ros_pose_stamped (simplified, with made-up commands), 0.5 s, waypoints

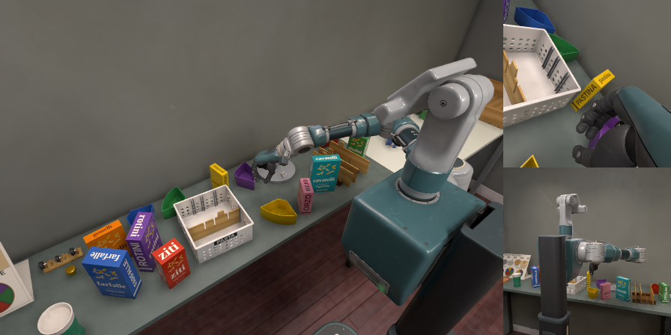R 542 10 164, 2 11 -99, 86 51 7, 14, tips 15 33 125, 23 61 125, 7 62 125, -10 40 66, -21 39 59. Base. Camera -117 509 921, 63 -43 -65, -57 -82 -1
pose: {position: {x: 0.5419, y: 0.0104, z: 0.1640}, orientation: {x: -0.492, y: -0.869, z: -0.051, w: 0.020}}
gripper: {position: 0.0138}
thumb: {thumb_x: 0.0152, thumb_y: 0.0326, thumb_z: 0.1247}
index: {index_x: 0.0234, index_y: 0.0613, index_z: 0.1252}
middle: {middle_x: 0.0066, middle_y: 0.0616, middle_z: 0.1252}
ring: {ring_x: -0.0099, ring_y: 0.0403, ring_z: 0.0656}
little: {little_x: -0.0212, little_y: 0.0390, little_z: 0.0592}
base: {forward: 0.0000, left: 0.0000, turn_left: 0.000}

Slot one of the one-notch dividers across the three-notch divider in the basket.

pose: {position: {x: 0.5398, y: -0.1831, z: 0.1948}, orientation: {x: -0.242, y: -0.970, z: -0.025, w: 0.003}}
gripper: {position: 0.0129}
thumb: {thumb_x: 0.0153, thumb_y: 0.0325, thumb_z: 0.1248}
middle: {middle_x: 0.0066, middle_y: 0.0616, middle_z: 0.1251}
ring: {ring_x: -0.0100, ring_y: 0.0404, ring_z: 0.0656}
little: {little_x: -0.0209, little_y: 0.0391, little_z: 0.0588}
base: {forward: 0.0000, left: -0.0001, turn_left: 0.000}
